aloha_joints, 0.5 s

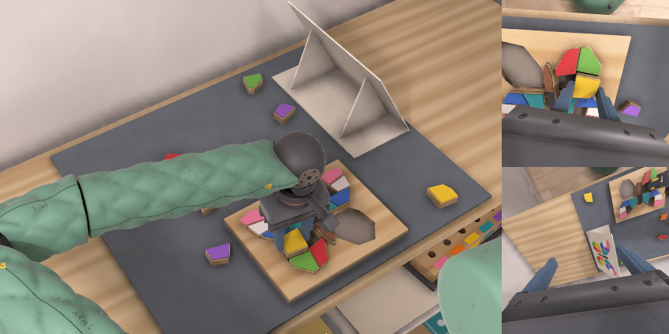R joints -19 131 33 105 129 -86 33, 666 -391 430, 0 0 -100, 0 100 0, 110. L joints 93 30 -98 125 -92 83 -89, 561 -20 56, 0 0 -100, 7 100 0, 40. Torso joints 559. Camera -71 392 1092, 59 -31 -75, -46 -89 0
[1.631, 0.518, -1.718, 2.177, -1.602, 1.445, -1.557, 0.37, -0.327, 2.291, 0.568, 1.840, 2.252, -1.508, 0.574, 1.00, 0.559]

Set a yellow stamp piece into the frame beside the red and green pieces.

[1.620, 0.511, -1.738, 2.176, -1.624, 1.429, -1.550, 0.33, -0.328, 2.290, 0.567, 1.844, 2.249, -1.503, 0.576, 1.00, 0.562]
